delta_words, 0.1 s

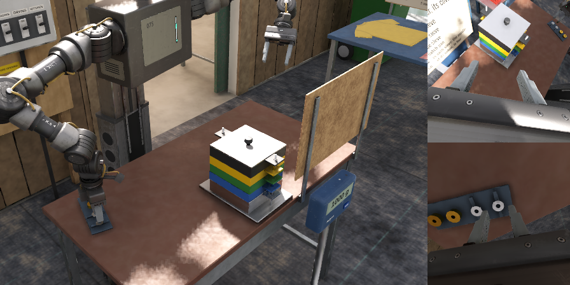R -366 993 1081, 0 100 0, 46 0 -89, 35. L 231 650 1531, -22 71 -67, -95 0 31, 71. Base. Camera 1049, 0 55 83, 100 -1 0

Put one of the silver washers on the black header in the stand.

R down 1 tipaway 0 L right 0 B500500500
